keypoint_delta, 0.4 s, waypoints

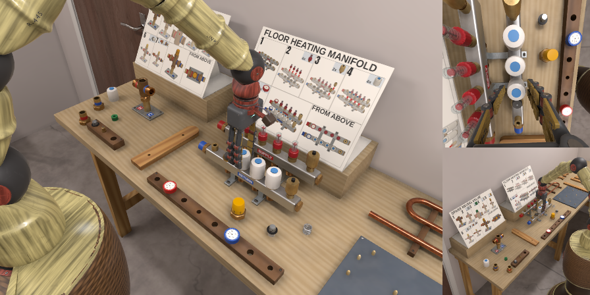R 62 642 720, 0 100 0, -69 0 -73, 54. Base. Camera 760, 0 65 76, 100 0 0

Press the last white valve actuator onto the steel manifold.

R497473502 B500500500
